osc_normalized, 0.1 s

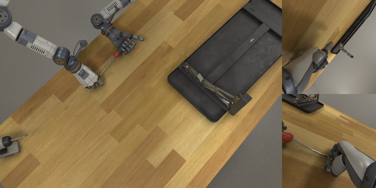R 451 92 0, -17 20 -96, 76 65 0, 5, tips 17 33 107, 18 62 108, 7 44 74, -10 40 66, -22 39 60. L 336 276 94, 71 56 43, -13 -50 86, 0, tips 66 -95 80, 22 -36 65, 5 -33 66, -12 -32 66, -28 -38 70. Camera 956 315 1205, -33 -2 -94, 4 100 -3

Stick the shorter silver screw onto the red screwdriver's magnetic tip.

[0.014, -0.014, 0.055, 0.000, 0.000, 0.000, 0.89, 0.000, 0.000, 0.000, 0.000, 0.000, 0.000, 0.000, 0.000, 0.000, 0.000, 0.000, 0.000, 0.000, 0.000, 0.000, -0.011, 0.010, 0.005, 0.000, 0.000, 0.000, 1.00, 0.000, 0.000, 0.000, 0.000, 0.000, 0.000, 0.000, 0.000, 0.000, 0.000, 0.000, 0.000, 0.000, 0.000, 0.000]
